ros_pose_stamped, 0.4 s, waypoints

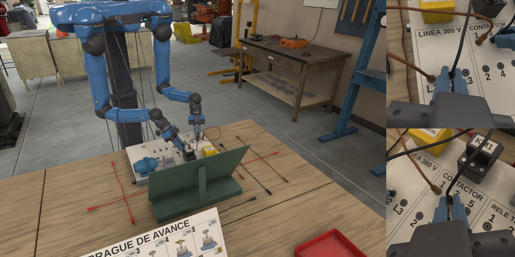R 467 -33 70, 59 24 -77, 37 -93 0, 11. L 461 101 74, 48 -42 -77, -67 -74 -1, 10. Base. Camera 1287 -769 846, -60 61 -51, 72 69 -2
right_pose: {position: {x: 0.4666, y: -0.0329, z: 0.0705}, orientation: {x: -0.923, y: -0.179, z: -0.334, w: 0.063}}
right_gripper: {position: 0.0105}
left_pose: {position: {x: 0.4610, y: 0.1011, z: 0.0737}, orientation: {x: 0.877, y: -0.341, z: 0.318, w: 0.117}}
left_gripper: {position: 0.0097}
base: {forward: 0.0000, left: 0.0000, turn_left: 0.000}

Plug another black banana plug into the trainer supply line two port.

right_pose: {position: {x: 0.4670, y: -0.0329, z: 0.0604}, orientation: {x: -0.927, y: -0.180, z: -0.324, w: 0.064}}
right_gripper: {position: 0.0005}
left_pose: {position: {x: 0.4619, y: 0.1001, z: 0.0636}, orientation: {x: 0.879, y: -0.341, z: 0.310, w: 0.119}}
left_gripper: {position: 0.0000}
base: {forward: 0.0000, left: -0.0001, turn_left: 0.000}
